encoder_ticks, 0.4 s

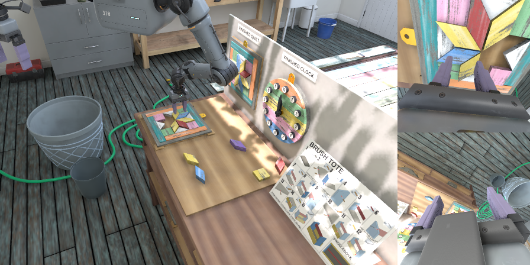R joints 129 11 -119 83 -75 41 158, 529 -77 635, 0 0 -100, 0 -100 0, 94. L joints -10 31 -116 96 52 -62 -68, -145 112 86, -1 0 -100, 73 -68 -1, 46. Torso joints 754. Base. Camera 1057 757 1034, -71 -31 -63, -41 91 1
3519,2171,690,2994,1197,2510,3842,94,1936,2397,728,3144,2639,1338,1278,46,754,0,0,2048

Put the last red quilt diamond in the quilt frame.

3519,2171,690,2994,1197,2510,3842,94,2014,2681,813,3299,2263,1473,1371,55,754,0,0,2048
